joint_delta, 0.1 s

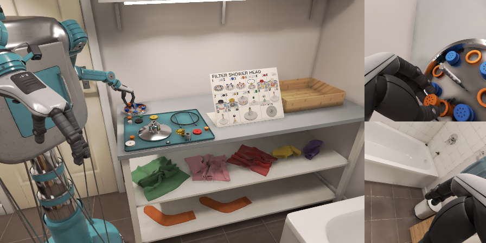R joints 66 32 -34 107 43 -109 39, 524 -216 1229, 0 0 -100, 100 0 0, 96, tips 15 -12 123, 21 106 124, 4 106 125. L joints -50 11 68 75 71 -35 -24, -113 671 843, 0 0 -100, -40 -92 0, 14, tips 14 -33 124, 24 -61 125, 6 -61 125. Torso joints 431. Base. Camera 898 -427 1465, -43 77 -47, 88 48 -3

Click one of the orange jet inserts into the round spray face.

L500501500500499500502487t502485495i498509497m500507497 B500500500
